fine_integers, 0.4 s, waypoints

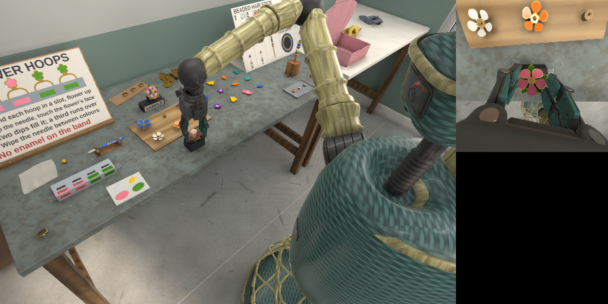R 568 -282 66, 0 -1 -100, -83 -56 1, 51. Base. Camera 391 396 706, 5 -69 -72, -99 -15 7
56832,-28200,6641,27705,-14612,69,5094,0,0,0

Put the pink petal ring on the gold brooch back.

56811,-28196,6594,27710,-14620,68,6306,-1,0,0
